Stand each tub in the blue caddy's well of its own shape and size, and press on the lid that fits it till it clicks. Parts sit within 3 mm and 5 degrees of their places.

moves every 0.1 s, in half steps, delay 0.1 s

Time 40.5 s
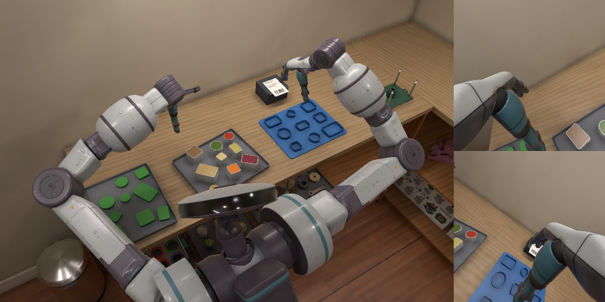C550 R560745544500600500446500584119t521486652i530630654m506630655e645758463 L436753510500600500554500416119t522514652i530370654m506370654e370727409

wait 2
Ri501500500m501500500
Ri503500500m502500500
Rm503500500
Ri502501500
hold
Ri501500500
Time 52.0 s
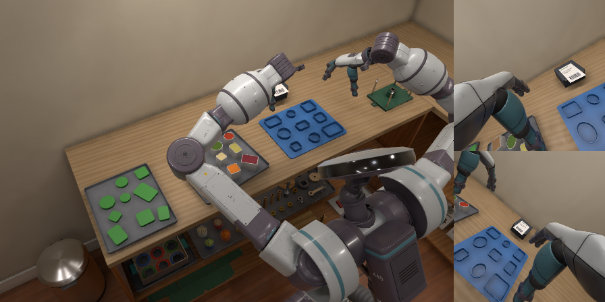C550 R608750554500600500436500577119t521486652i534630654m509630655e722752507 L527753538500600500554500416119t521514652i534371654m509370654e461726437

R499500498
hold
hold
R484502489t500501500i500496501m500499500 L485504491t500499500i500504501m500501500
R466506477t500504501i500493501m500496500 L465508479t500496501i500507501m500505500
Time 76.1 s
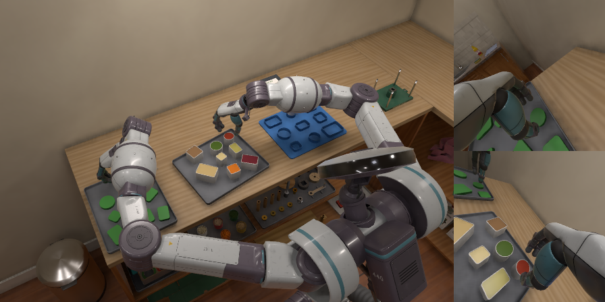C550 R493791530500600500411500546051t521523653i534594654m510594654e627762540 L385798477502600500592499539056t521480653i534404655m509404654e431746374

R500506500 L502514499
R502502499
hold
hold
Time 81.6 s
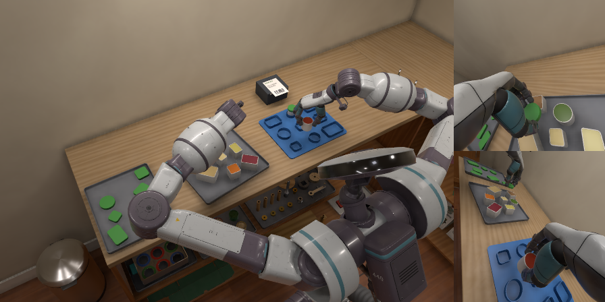C550 R582784534500600501405499530035t521531653i533585655m509587655e718759510 L477781503500600500591500459043t522476653i534411655m509413655e438734397

R532544501 L564502519e515498545
R510536501e516498485 L535508511501502497500e510498527
R502528499 L512520504
R500514500 L500516500
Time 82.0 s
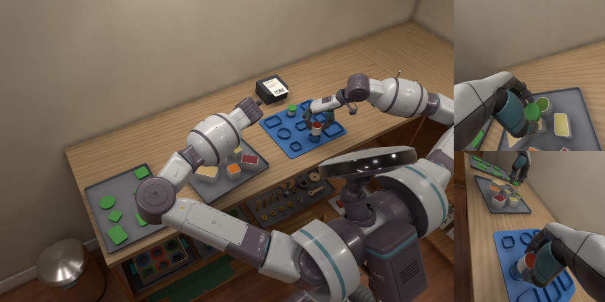C550 R588793534500600500405500530035t521531653i533585655m509587655e723759506 L488782506500600500589500454043t522476653i534411655m509413655e440734403

R498500501500500500500
hold
hold
hold
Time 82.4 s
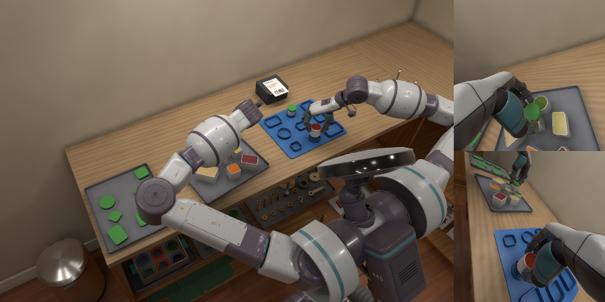C550 R588793535500600500405500530035t521531653i533585655m509587655e723759506 L488783506501600500589499454043t522476653i534411655m509413655e440734403

hold
L498500501
L498500501
hold
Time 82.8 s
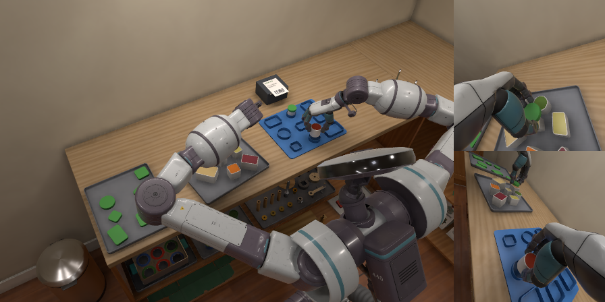C550 R588793535500600500405500530035t521531653i533585655m509587655e723759506 L488783506501600500589499454043t522476653i534411655m509413655e440734403

Lt501492499
hold
hold
R503508498
R504518495501500502500
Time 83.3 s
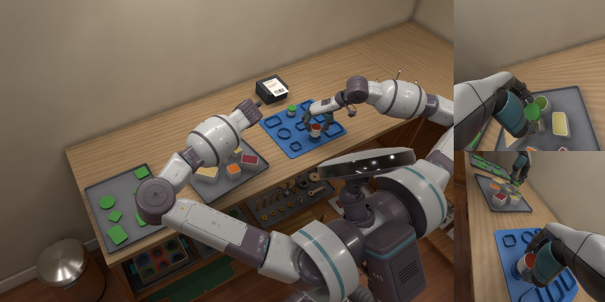C550 R588793535500600500405500530035t521531653i533585655m509587655e723759506 L488783506501600500589499454043t522476653i534411655m509413655e440734403

R502526496
R502526499
R500524500
R500520500
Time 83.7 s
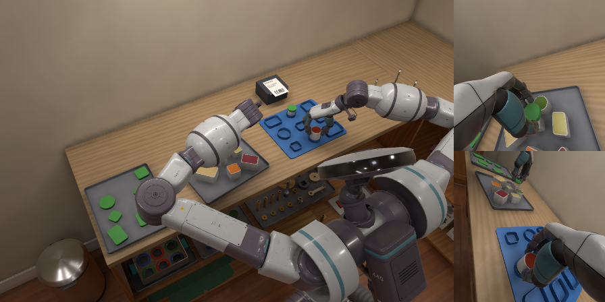C550 R588799534500600501405500530035t521531653i533585655m509587655e724760504 L488783506501600500589499454043t522476653i534411655m509413655e440734403

R500512500
hold
R500502500
hold
